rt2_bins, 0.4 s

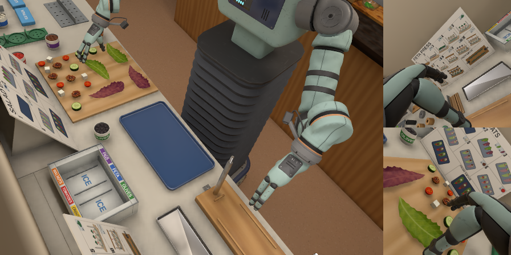R 397 -403 77, 0 0 -100, 100 10 0, 81, tips 13 -10 103, 18 89 104, 3 90 105. L 506 401 286, 0 0 -100, -100 0 0, 81, tips 13 10 103, 18 -89 104, 3 -90 105. Base. Camera 963 445 908, -55 -34 -76, -68 71 17

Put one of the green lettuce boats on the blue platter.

0 127 129 124 129 128 127 16 128 134 129 128 122 129 128 122 128 128 128 128 128 128 128 0 128 128 128 128 128 128 128 128 128 128 128 128
